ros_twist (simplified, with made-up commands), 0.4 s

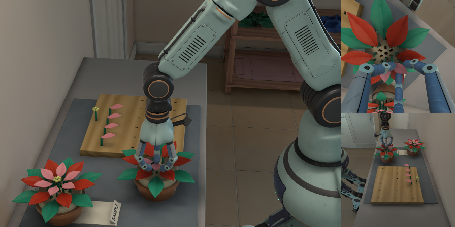R 406 97 136, 0 6 -100, -4 100 6, 23, tips 0 -15 142, 18 11 145, -18 13 145. Base. Camera 318 1021 976, 5 -81 -59, -100 -7 2

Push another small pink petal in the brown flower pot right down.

twist: {linear: {x: 0.000, y: 0.008, z: -0.008}, angular: {x: -0.13, y: -0.01, z: 0.00}}
gripper: {position: 0.024}
thumb: {thumb_x: 0.000, thumb_y: 0.000, thumb_z: 0.000}
index: {index_x: -0.002, index_y: -0.002, index_z: 0.000}
middle: {middle_x: 0.004, middle_y: -0.005, middle_z: -0.002}
cmd_vel: {linear: {x: 0.000, y: 0.000}, angular: {z: 0.000}}
